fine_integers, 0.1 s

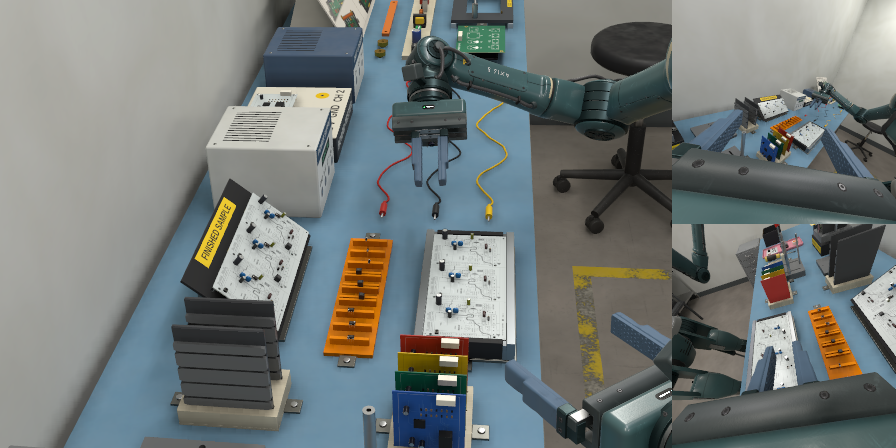R 452 -253 163, 0 85 -52, 100 -4 -7, 24. L 335 329 320, 55 -83 -7, -83 -55 0, 110. Base. Camera 467 989 881, 9 -84 -54, -100 -7 -5
45158,-25328,16327,-16557,-15259,-8584,2405,33468,32948,32037,16897,-9115,15774,11000,0,0,0

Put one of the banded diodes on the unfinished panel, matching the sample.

48165,-26449,11519,-17681,-16215,-7947,2055,33480,32954,32033,16895,-9117,15772,11000,-30,-25,-1
